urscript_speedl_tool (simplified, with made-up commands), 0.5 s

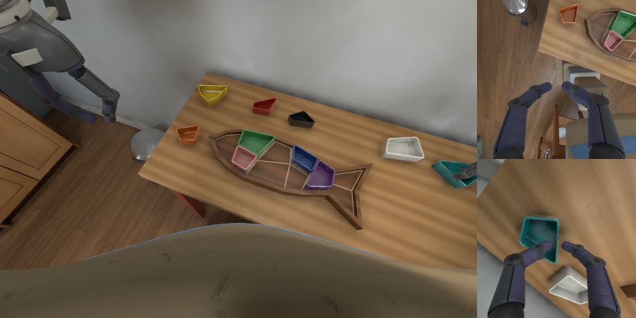R 667 532 225, 5 100 3, -88 6 -47, 15, tips 0 -16 146, 0 16 146. L -236 255 212, 0 100 0, 100 0 0, 16, tips 0 17 146, 0 -16 147. Base. Head 0 63. Camera 1450, 0 89 45, 100 0 0

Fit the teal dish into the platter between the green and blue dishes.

right: speedl(in_tool([-0.001, 0.001, 0.043, 0.01, 0.01, 0.02]), a=5)
right: rq_move(246)
right: set_thumb([0.000, 0.013, 0.000])
right: set_index([0.000, -0.013, 0.000])
left: speedl(in_tool([0.000, 0.000, 0.000, 0.00, 0.00, 0.00]), a=5)
left: rq_move(222)
left: set_thumb([0.000, 0.000, 0.000])
left: set_index([0.000, 0.000, 0.000])
set_base([0.000, 0.000, 0.000])
set_head([0.00, 0.00])
